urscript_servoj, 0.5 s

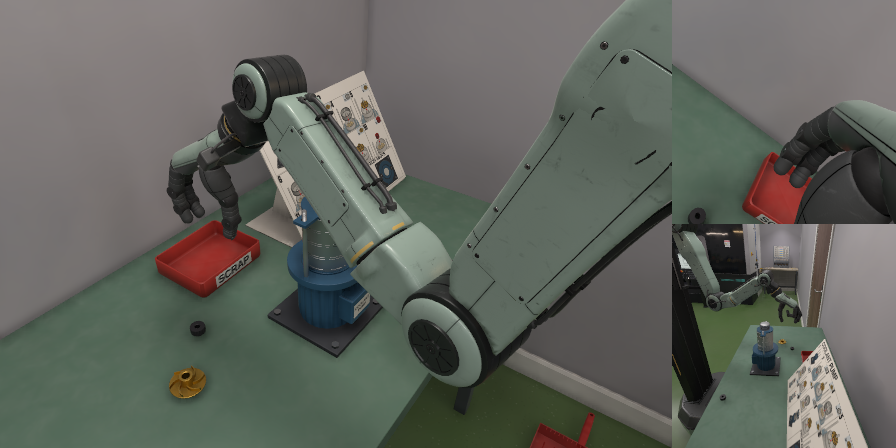R joints 9 12 110 8 -85 -11, 629 -37 241, 1 0 -100, 100 7 1, 61, tips 19 16 149, 30 97 150, 8 95 150, -13 48 79. Torso joints 755. Camera 85 327 678, 51 -63 -58, -77 -63 1
servoj([0.1535, 0.2091, 1.9254, 0.1359, -1.4919, -0.1854])
rq_move(120)
set_thumb([0.019, 0.016, 0.149])
set_index([0.030, 0.097, 0.150])
set_middle([0.008, 0.095, 0.150])
set_ring([-0.013, 0.048, 0.079])
set_torso([0.755])

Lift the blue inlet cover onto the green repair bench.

servoj([0.3706, 0.2176, 2.1246, 0.2640, -1.7384, -0.3119])
rq_move(124)
set_thumb([0.020, 0.016, 0.149])
set_index([0.030, 0.095, 0.150])
set_ring([-0.013, 0.048, 0.080])
